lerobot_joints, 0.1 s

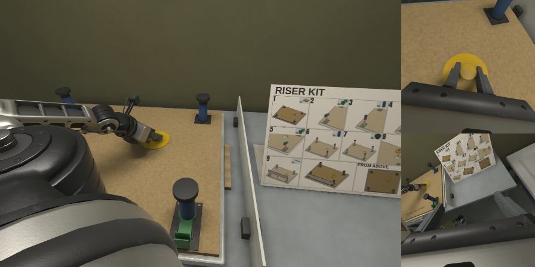R joints 92 108 -51 134 -45 66 0, 296 -258 1137, 52 62 -58, 63 -74 -22, 110. L joints 86 122 -115 114 -120 20 24, 303 566 825, 69 18 -70, 25 -97 0, 32. Torso joints 349. Base. Head 50 38. Camera 95 66 1235, 51 60 -62, 77 -64 0
{"right_j1.pos": 91.9, "right_j2.pos": 108.2, "right_j3.pos": -51.1, "right_j4.pos": 134.0, "right_j5.pos": -44.9, "right_j6.pos": 66.0, "right_j7.pos": 0.0, "right_grip.pos": 100, "left_j1.pos": 86.5, "left_j2.pos": 122.1, "left_j3.pos": -115.3, "left_j4.pos": 114.4, "left_j5.pos": -120.1, "left_j6.pos": 19.6, "left_j7.pos": 24.4, "left_grip.pos": 29, "t1.pos": 349.1, "forward.pos": 0.0, "left.pos": 0.0, "turn_left.pos": 0.0, "pan.pos": 50.0, "tilt.pos": 38.0}

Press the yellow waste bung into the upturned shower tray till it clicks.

{"right_j1.pos": 91.9, "right_j2.pos": 108.3, "right_j3.pos": -51.1, "right_j4.pos": 134.0, "right_j5.pos": -44.9, "right_j6.pos": 66.0, "right_j7.pos": 0.0, "right_grip.pos": 100, "left_j1.pos": 86.5, "left_j2.pos": 122.1, "left_j3.pos": -115.4, "left_j4.pos": 114.4, "left_j5.pos": -120.2, "left_j6.pos": 19.5, "left_j7.pos": 24.4, "left_grip.pos": 20, "t1.pos": 349.1, "forward.pos": 0.0, "left.pos": 0.0, "turn_left.pos": 0.0, "pan.pos": 49.9, "tilt.pos": 38.0}
